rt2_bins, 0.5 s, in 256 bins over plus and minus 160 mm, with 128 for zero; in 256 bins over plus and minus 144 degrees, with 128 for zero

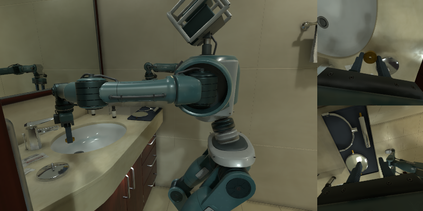R 393 -488 153, -8 0 -100, -100 3 8, 49. L 593 158 85, 1 0 -100, -67 74 -1, 37. Base. Camera 57 767 406, 21 -94 -25, -98 -22 -2

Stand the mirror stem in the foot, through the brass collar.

0 130 81 78 128 131 128 177 124 217 133 128 128 128 192 128 128 128
